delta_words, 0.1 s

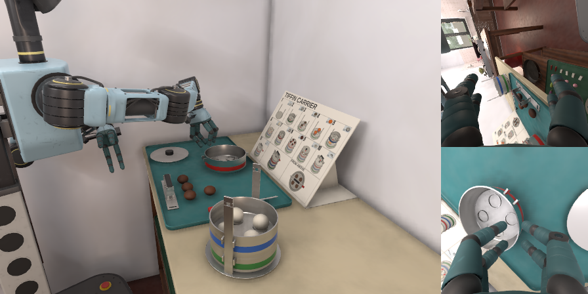R -59 435 1117, 28 95 -14, -85 31 43, 22, tips 19 -19 131, 19 19 131, -19 19 131, -19 -19 131. L -373 416 945, 38 42 -82, -1 89 45, 112, tips 19 66 131, 19 -66 131, -19 -66 131, -19 66 131. Base. Camera 523, 0 38 93, 100 1 0

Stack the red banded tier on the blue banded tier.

R right 2 down 8 near 1 open 1t500500500i500501500m500501500r500499499 L right 0m500500500
